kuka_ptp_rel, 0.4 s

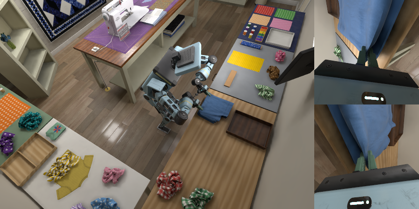R joints 113 29 -111 135 -160 96 24, 465 -98 55, 79 1 -62, 62 -5 79, 9. L joints 108 32 -106 134 18 -95 13, 475 105 52, 79 -1 -62, -62 5 -79, 8. Torso joints 374. Base. Camera 649 -1097 1576, -33 46 -82, 87 49 -8

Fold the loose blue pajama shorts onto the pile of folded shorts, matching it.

R: PTP_REL {A1 -0.14, A2 -0.15, A3 -0.03, A4 0.26, A5 -0.09, A6 0.40, A7 0.18}
R: GRIP(5.4)
L: PTP_REL {A1 -0.20, A2 0.04, A3 -0.15, A4 0.30, A5 -0.30, A6 -0.27, A7 0.16}
L: GRIP(4.1)
